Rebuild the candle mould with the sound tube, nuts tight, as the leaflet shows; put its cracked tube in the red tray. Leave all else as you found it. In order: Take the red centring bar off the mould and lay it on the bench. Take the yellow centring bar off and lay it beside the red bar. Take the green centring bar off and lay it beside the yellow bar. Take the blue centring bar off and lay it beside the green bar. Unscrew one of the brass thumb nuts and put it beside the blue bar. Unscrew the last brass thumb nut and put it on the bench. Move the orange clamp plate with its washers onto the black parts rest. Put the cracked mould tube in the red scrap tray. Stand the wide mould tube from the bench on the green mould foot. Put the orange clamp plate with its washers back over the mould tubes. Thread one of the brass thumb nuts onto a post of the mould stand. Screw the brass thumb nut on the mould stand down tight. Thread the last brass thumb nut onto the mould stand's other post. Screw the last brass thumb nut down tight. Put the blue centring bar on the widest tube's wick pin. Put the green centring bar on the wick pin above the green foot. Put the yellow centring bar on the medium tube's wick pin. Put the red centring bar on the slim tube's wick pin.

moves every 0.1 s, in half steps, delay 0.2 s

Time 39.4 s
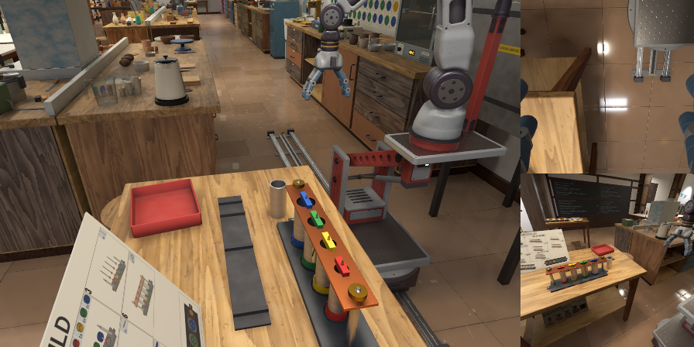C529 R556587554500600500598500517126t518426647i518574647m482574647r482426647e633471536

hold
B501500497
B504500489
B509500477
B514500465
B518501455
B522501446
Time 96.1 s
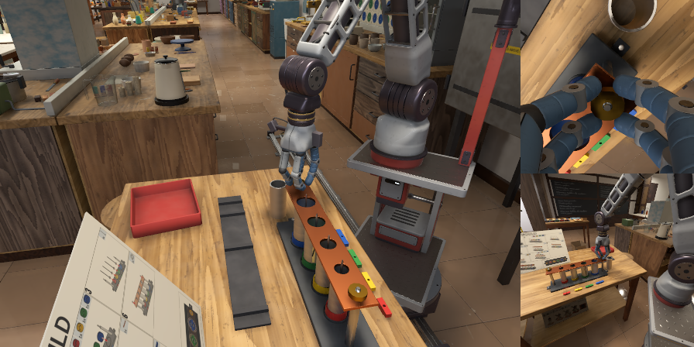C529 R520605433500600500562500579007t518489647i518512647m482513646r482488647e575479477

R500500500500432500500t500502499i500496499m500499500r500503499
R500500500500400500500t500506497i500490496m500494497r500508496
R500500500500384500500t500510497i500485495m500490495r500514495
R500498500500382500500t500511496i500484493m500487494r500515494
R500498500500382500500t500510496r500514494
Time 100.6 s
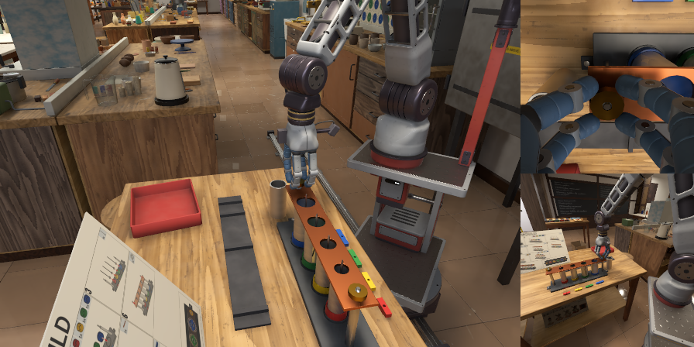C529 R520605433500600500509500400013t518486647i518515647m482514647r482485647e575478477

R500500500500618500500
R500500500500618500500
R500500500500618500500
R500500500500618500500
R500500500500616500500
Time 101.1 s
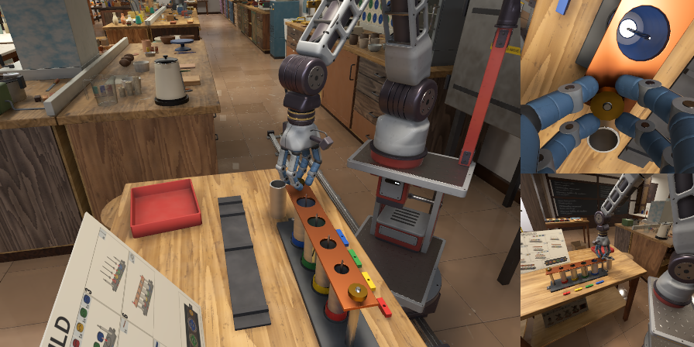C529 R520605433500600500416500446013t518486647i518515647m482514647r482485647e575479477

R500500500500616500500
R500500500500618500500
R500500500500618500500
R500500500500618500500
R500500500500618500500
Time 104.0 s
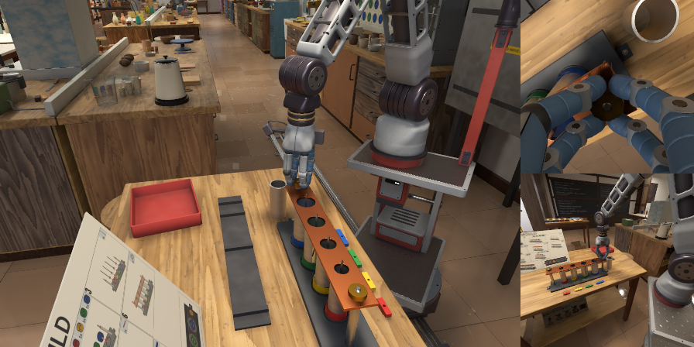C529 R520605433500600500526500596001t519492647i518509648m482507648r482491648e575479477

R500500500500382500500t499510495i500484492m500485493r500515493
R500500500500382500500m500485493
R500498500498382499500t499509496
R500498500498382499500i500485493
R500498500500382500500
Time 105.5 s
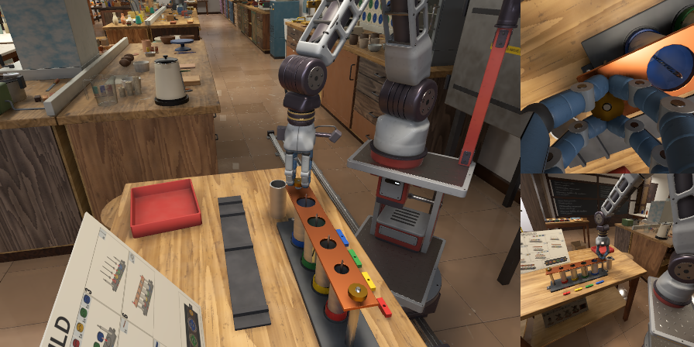C529 R520605433500600500487500401000t519495646i518507647m482505647r482493647e575479477

R500498500500382500500
R500498500500382500500
R500496500500382500500
R500496500500382500500
R500496500500382500500
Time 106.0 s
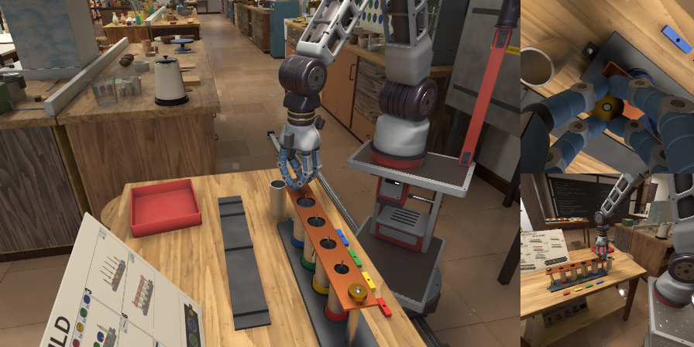C529 R520605433500600500582500443000t519495646i518508647m482505647r482493647e575479477

R500496500500382500500
R500496500500390500500
R500496500498432499500
R500496500498474499500
R500496500499496502500
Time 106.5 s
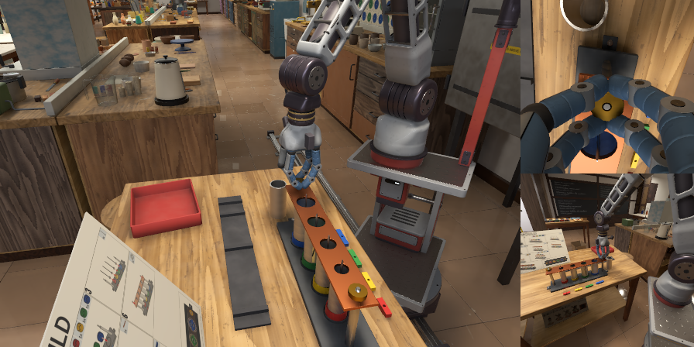C529 R520605433500600500591500541000t519495646i518507647m482505647r482493647e575479477

hold
hold
R500500500
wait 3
R500498500500504500500
R500496500500510500500t499505497i500489495m500490495r500510495
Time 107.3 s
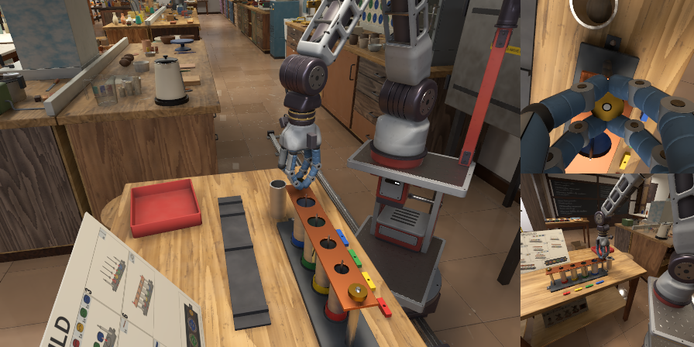C529 R520605433500600500590501544000t519495646i518507647m482505647r482493647e575478477

R500496500500520500500t499497499i500498498m500499498r500502498
R500496500500536500500t499491500i500507499m500508499r500494499
R498496499500566500500t499491501i500509500m500509500r500493500
R498496499501596498500t499492500i500509500m500508500r500492500
R500500500501608498500t500497501i500506501r500494501
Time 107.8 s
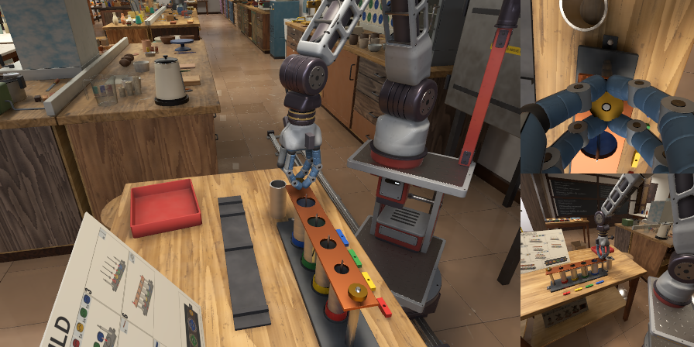C529 R520605433500600500595500530000t519491646i518508646m482508646r482492646e576478477

R502502501500612500500i500502500m500501500r500498500
R502502501500612500500t500501500i500499500
R500500500500612500500m500499500r500501500
R500500500500612500500
R500500500500610500500
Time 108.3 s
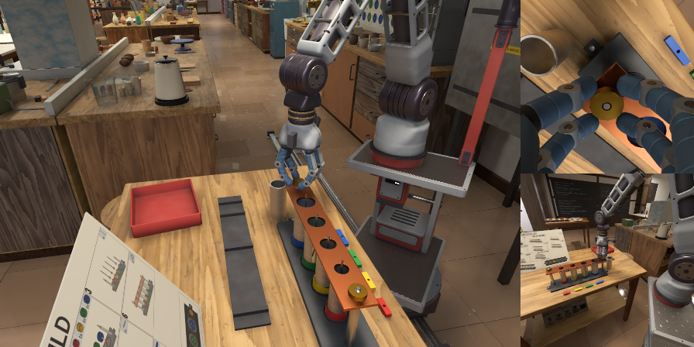C529 R520604433500600500579500438015t518485647i518516647m482515646r482484646e576478477

R500502500501610498500
R500502500501612498500
R500500500500612500500
R500500500500612500500
R500500500500612500500
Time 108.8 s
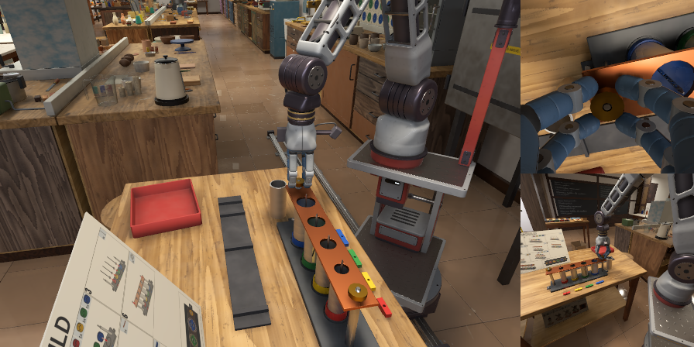C529 R520605433500600500487500401013t518485646i518515646m482515646r482485646e575478477

R500500500500612500500
R500500500500612500500
R500502500500604500500
R500500500500564500500
R500500500500524500500
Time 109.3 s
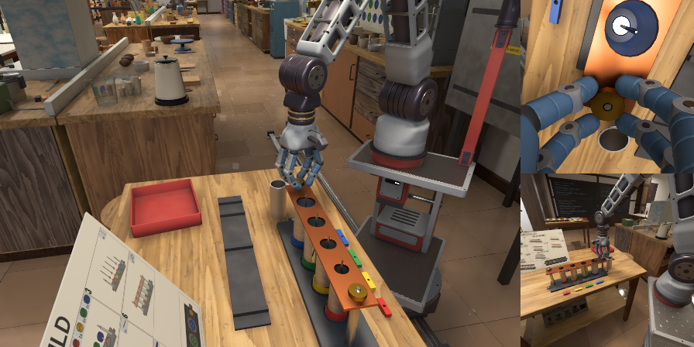C529 R520605433500600500408500461013t518485646i518515646m482515646r482485646e575478477

hold
hold
R500500500500494500500t500501500i500499500m500499500r500501500
R500500500500490500500t500505500i500496500m500496500r500505500
R500500500500480500500i500496500m500496500
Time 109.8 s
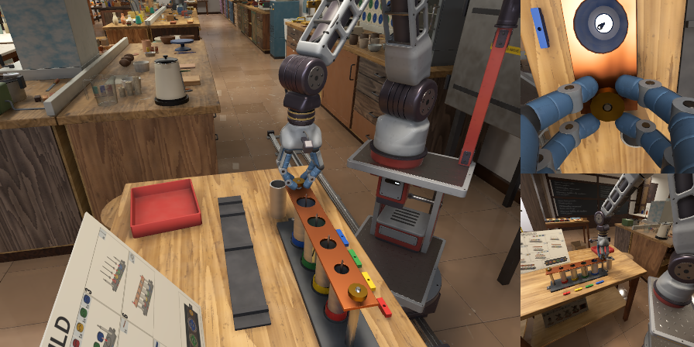C529 R520605433500600500401500489013t518485646i518515646m482515646r482485646e575478477

R500500500500464500500t500505500i500495500m500495500r500505500
R500500500500432500500t500505500i500495500m500495500r500505500
R500500500500404500500t500505500i500495500m500495500r500505500
R500500500500392500500t500505500i500495500m500495500r500506500
R500500500500388500500t500502499i500497499m500497499r500504499
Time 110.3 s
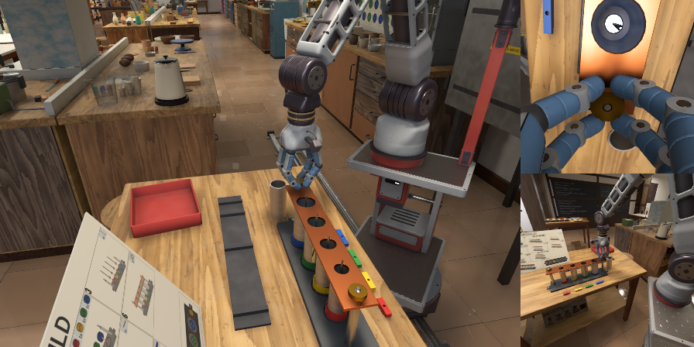C529 R520605433500600500409500459003t518491647i518510647m482510647r482490647e575478477

R500500500500388500500t500505497i500492496m500492496r500508496
R500500500500388500500t500508495i500487493m500488493r500513493
R500500500500388500500m500488494r500513493
R500500500500388500500i500488494
R500498500500388500500
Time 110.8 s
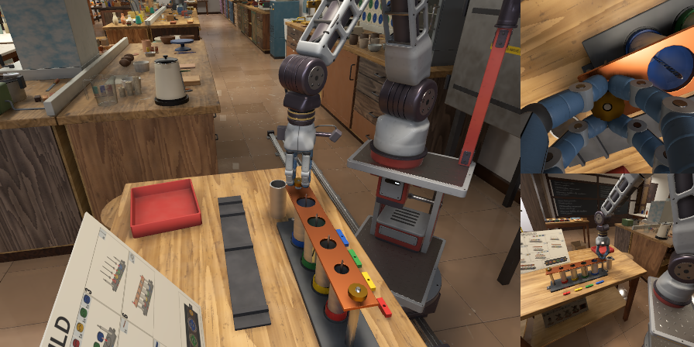C529 R520605433500600500487500401000t519494646i518508647m482507646r482493647e575478477

R500498500500388500500
R500498500500388500500
R500498500500388500500
R500498500500388500500
R500496500498388499500
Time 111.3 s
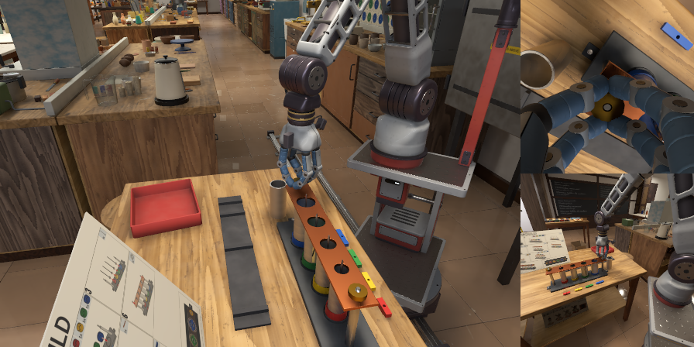C529 R520605433500600500579500439000t519495645i518508646m482506646r482493646e575479477

R500496500498388499500
R500498500500396500500
R500500500500434500500
R500500500500476500500
hold
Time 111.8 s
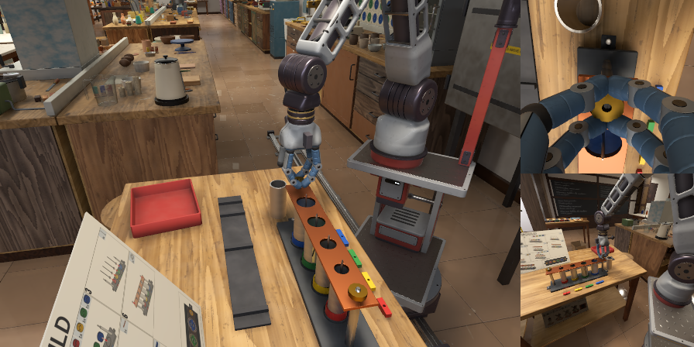C529 R520604433500600500594500535000t520496645i518506645m482506646r482493646e575478477

hold
R500494500
R502486501
R502476501
R502470501
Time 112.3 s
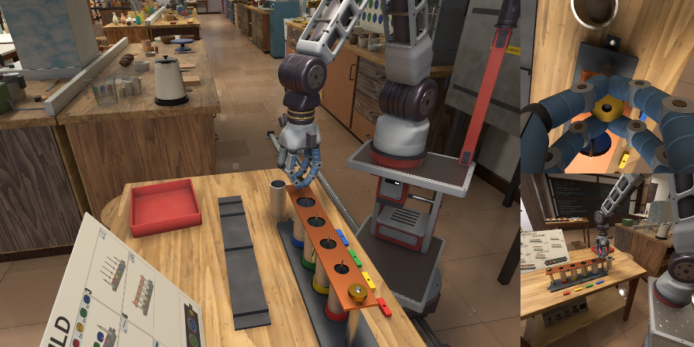C529 R520604433500600500589500545000t520496645i518506645m482506646r482493646e576478477

R516480505
R535494515
R556510523
R569522529500502500500
R569536526
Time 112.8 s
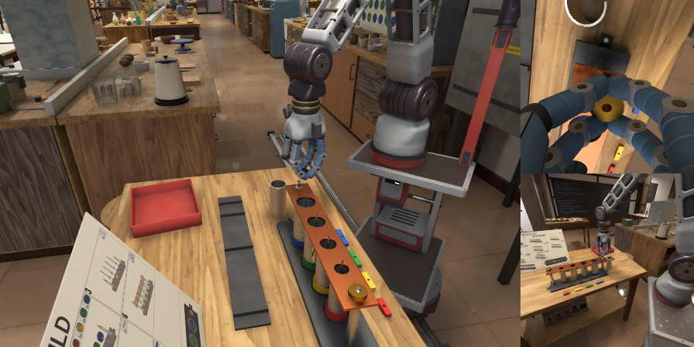C529 R524599434500600500589500545000t520496645i518506645m482506646r482493646e581476481

R559550522500504500500
R546570517
R534586514500502500500
R523596509500504500500
R515598507
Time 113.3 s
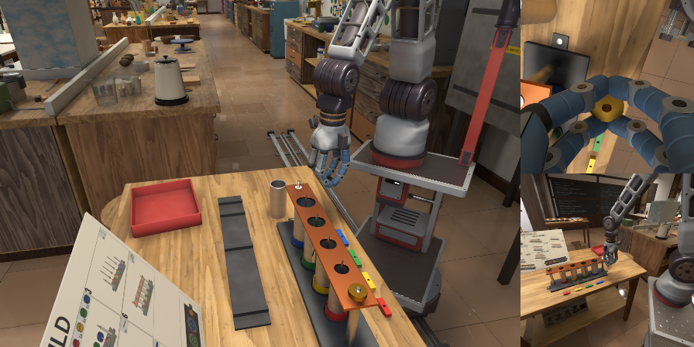C529 R540610440500600500590500543000t520496645i518506645m482506646r482493646e585475482

R510588504500502500500
R503570502500502500500
R502548501
R500530500
R500516500
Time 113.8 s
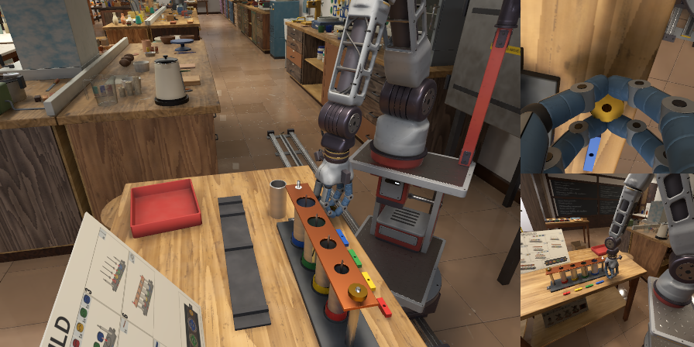C529 R544634442500600500591500541000t520496645i518506645m482506646r482493646e570484467

R500510500
hold
hold
R500502500t499504498i500492496m500491496r500509495
R500504500t499497500i500500499m500499499r500501498
R500502500t499489502i500509501m500509501r500492500
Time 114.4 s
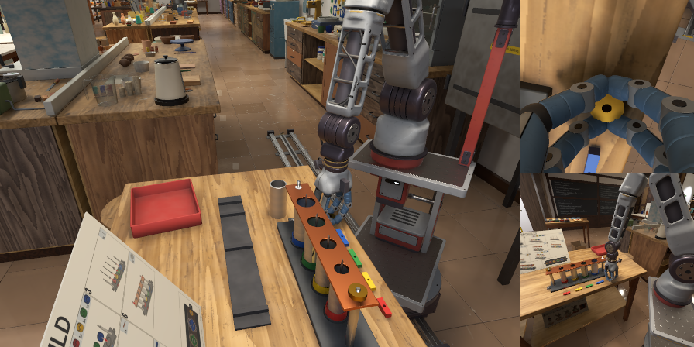C529 R544639442500600500591500540000t520496645i518506645m482506646r482493646e567487463

Rt499487502i500512501m500512501r500489501
Rt499487502i500512502m500513502r500489502
R498502499t499491501i500507501m500508501r500493501
Rt500493501i500502501m500505501
R500500500i500501500r500496500
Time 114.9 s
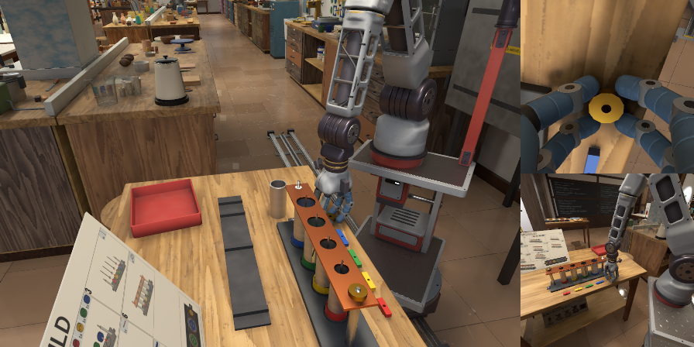C529 R544639442500600500591500540016t519484646i518516646m482516646r482484646e567487463

R500496500
R500492500t500503499i500496499m500497499r500504499
R500484500t500508497i500491497m500490496r500511497
R501474498500504500500t500511496i500487495m500486495r500514495
R500454496500524500500t500499501i500503501m500502501r500498501
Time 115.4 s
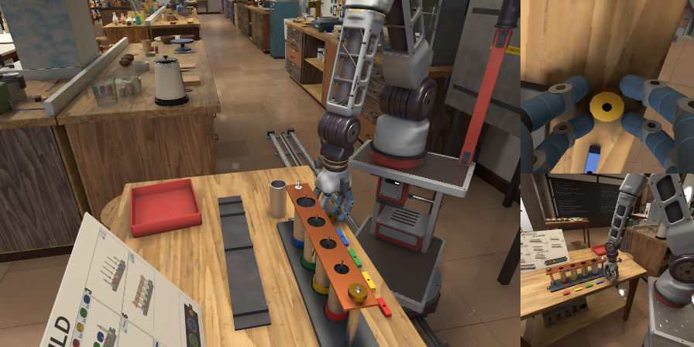C529 R544638442500600500591500540023t518478647i518518646m482520647r482480646e567486464

R498436492500550500500t500496502
R498418480500576500500t500496502
R497408463501594498500
R496410446501604498500
R493422435500608500500
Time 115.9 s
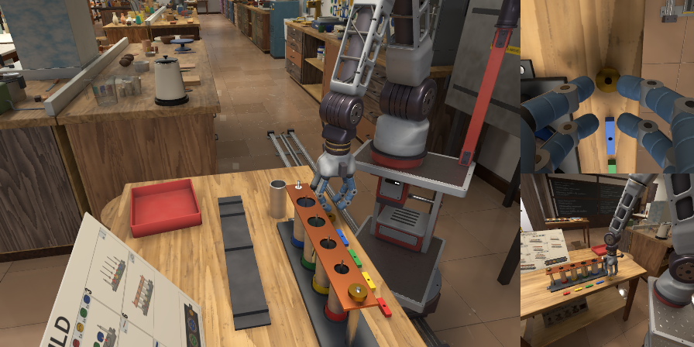C529 R544624440499600500600501507018t518482646i518516646m482517646r482483646e577479473

R493436425500610500500
R494446419500610500500
R492458415500610500500
R492464415498610499500
R491470412498610499500
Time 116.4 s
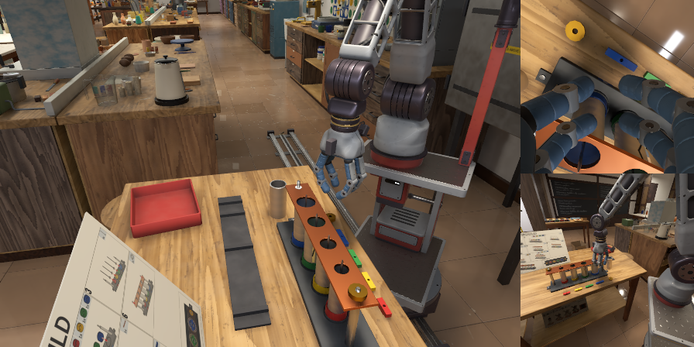C529 R542604422499600500560501420019t518482646i518518646m482518646r482483646e585476475

R492474410498610499500
R492480410500610500500
R492484410500610500500
R493486409500610500500
R491488408498610499500
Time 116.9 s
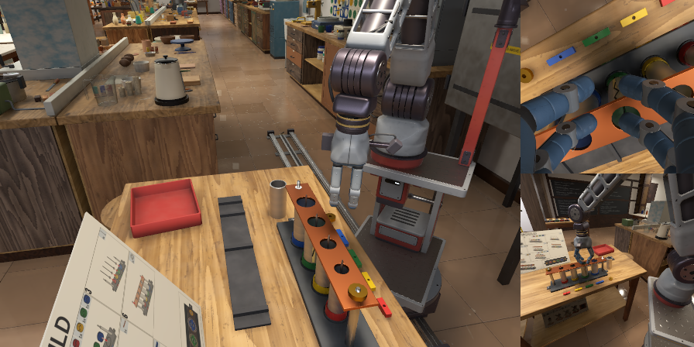C529 R539596398500600500464500407019t518482646i518518646m482518646r482483646e583481464

R491490405497610501500
R492494403499610502500
R492498399500608500500
R491504398500608500500
R490518402500602500500
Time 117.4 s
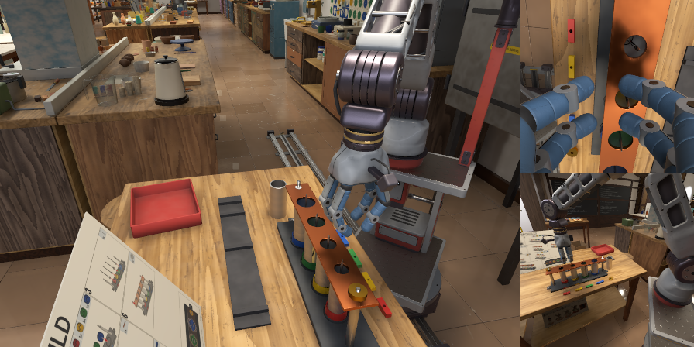C529 R537593373500600500402500482019t518482646i518518646m482518646r482483646e578490448

R493532413499592502500
R495544440499574502500
R498548468497554501500
R498540487497530501500
R499526497
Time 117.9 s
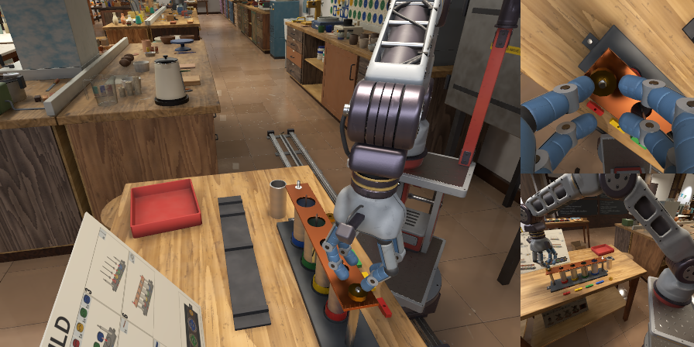C529 R535599349500600501423500564019t518482646i518518646m482518646r482483646e574507430

R500512500
hold
R500500500
hold
Rt500501500i500499500m500499500r500501500
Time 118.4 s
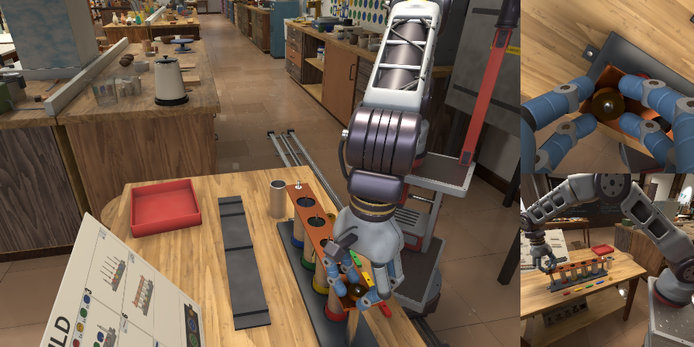C529 R534605348500600500432500573019t518482646i518518646m482518646r482483646e573510428

R501504503500496500500t500505500i500495500m500495500r500504500
R501506503500492500500
R501504503500490500500t500504500i500495500m500495500r500505500
R500502500500490500500t500504500i500495500m500495500r500505500
R500500500500484500500t500504500i500495500m500495500r500505500
R500500500500470500500t500504500i500495500m500495500r500505500
R500500500500436500500t500505500i500494500m500495500r500506500
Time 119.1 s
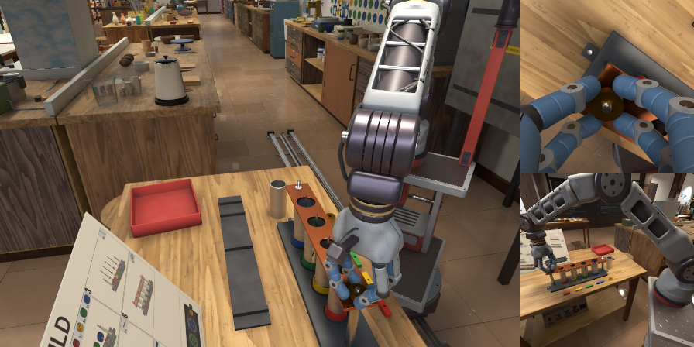C529 R535606348500600500427500569008t518488646i518512647m482512647r482487647e573510428

R500500500500404500500t500505500i500494500m500494500r500506500
R500500500500388500500t500501500i500497499m500498499r500503499
R500500500500384500500t500507497i500488495m500489495r500512495
R500500500500384500500t499512494i500480490m500482491r500519490
R500500500500384500500t499515493i500477488m500478489r500523488
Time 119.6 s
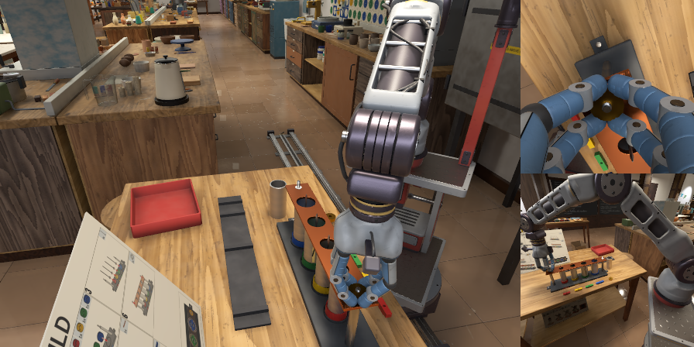C529 R535606348500600500400500510000t519493647i518508648m482507647r482491648e573510428

R500500500500384500500
R500498500500386500500
R500498500500386500500
R500498500500384500500
R502498501500384500500
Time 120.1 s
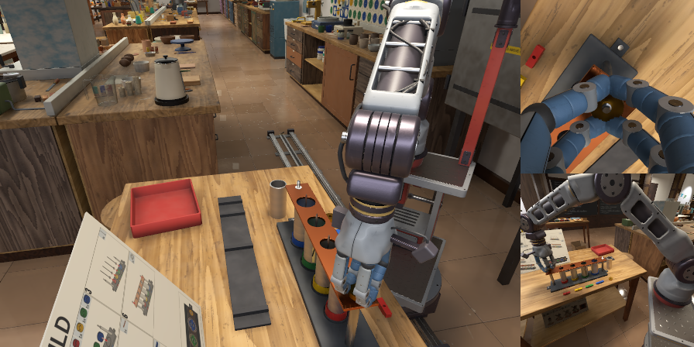C529 R535606348500600500444500417000t520497645i518506647m482502645r482494646e573510428

R501498503500384500500
R499498502500384500500
R499498502500384500500
R499498502500384500500
R499498502500384500500
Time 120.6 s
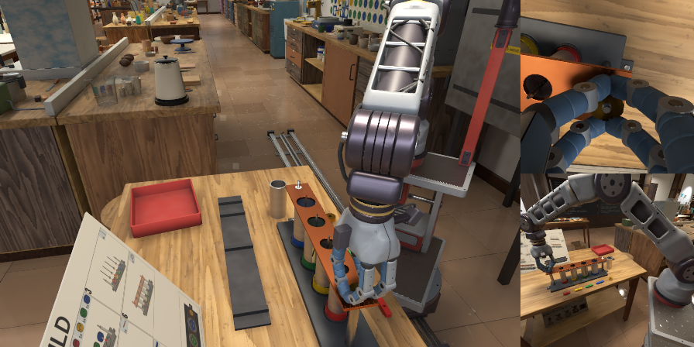C529 R535606348500600499546499411000t520498645i518506647m482502645r482494646e573510428

R499498502500384500500
R499498502499386502500
R499498502499386502500
R499498502500384500500
R497498501500384500500
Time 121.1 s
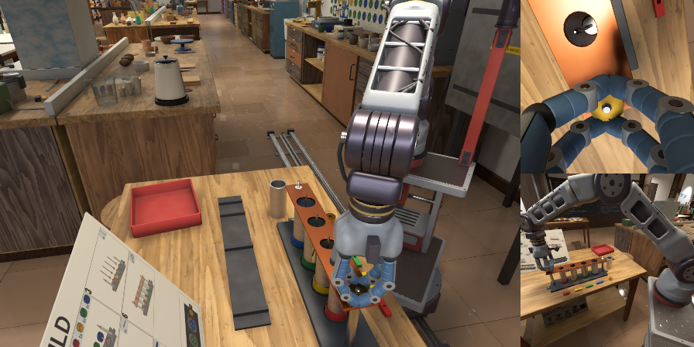C529 R535606348500600500600500497000t520498645i518506647m482502645r482494646e573510428

R497498501499392502500
R497498501499432502500
R498498499500474500500
hold
hold
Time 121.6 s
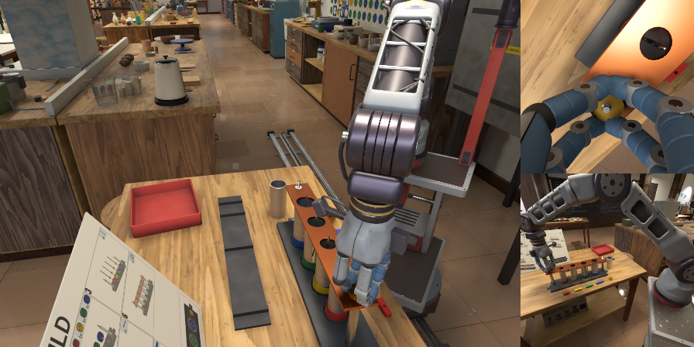C529 R535606348500600500562500579000t520498645i518506647m482502645r482494646e573510428

R497498501499506502500m500483491r500520490
R497498501499512502500t499505497i500486492m500490494r500513493
R498498499500522500500t499495500i500499498m500502499r500501498
R498498499500538500500t499489501i500508500m500511501r500492500
R498498499500572500500t499489501i500509500m500511501r500491500
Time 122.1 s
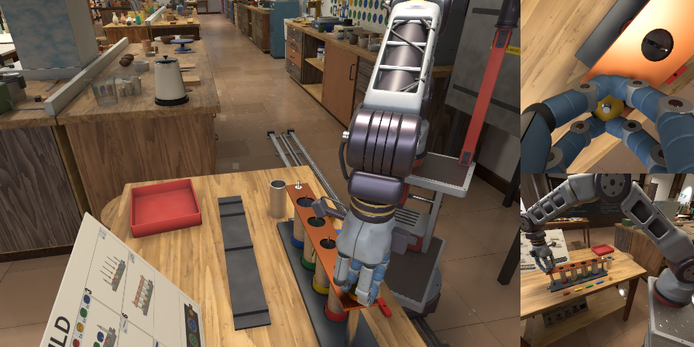C529 R535606348500600500563500578000t520498645i518505647m482503646r482494646e573510428

R499498502500602500500t499490501i500509500m500511501r500490501
R499500502500616500500t499496501i500507501m500508501r500493501
R500500500500618500500t499500500i500503500m500502500r500497500
R500500500500618500500i500500501m500498500r500501500
R500500500500618500500t500501500i500498500
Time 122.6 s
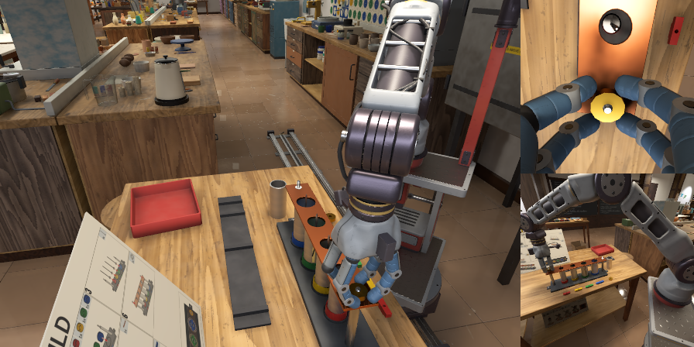C529 R535606348500600500598500518015t519484646i518515646m482516647r482484646e573509428

R500500500500618500500
R501500498500618500500
R500500500500618500500
R500500500500618500500
R500500500500618500500
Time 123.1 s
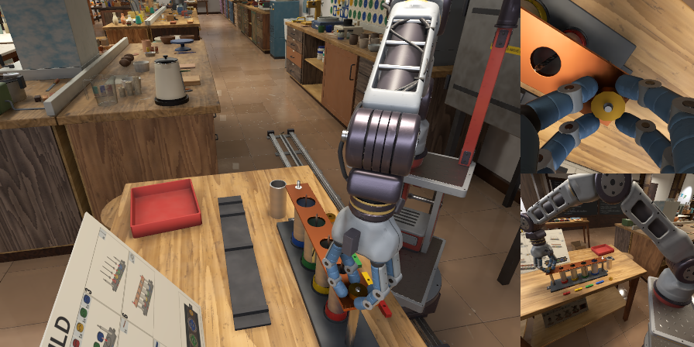C529 R535606348500600500552500415014t518485647i518515647m482514647r482485646e573509428

R500500500500618500500
R500500500500618500500
R500500500500618500500
R500502500500618500500
R500502500500618500500
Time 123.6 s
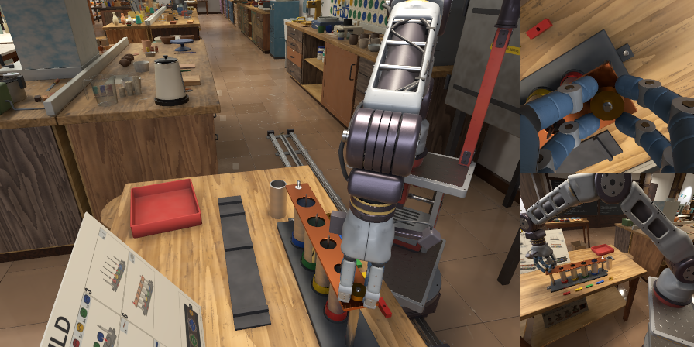C529 R535606348499600500457500410014t518485647i518515647m482514647r482485646e573510428

R500500500500618500500
R500498500500618500500
R500500500500618500500
R500500500500618500500
R500500500500618500500
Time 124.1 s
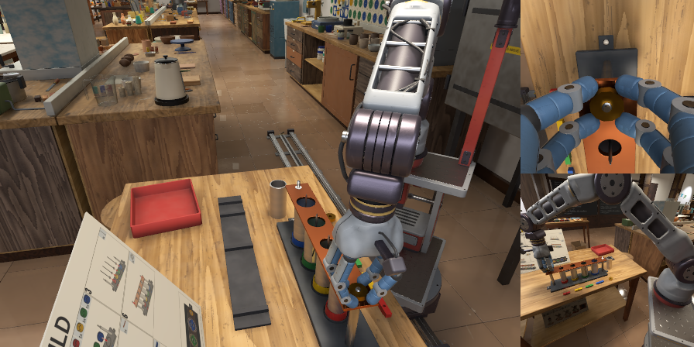C529 R535606348500600500400500496014t518485647i518515647m482514647r482485646e573510428

R500500500500618500500
R500500500500618500500
R500500500500618500500
R500500500500618500500
R500500500502610501500
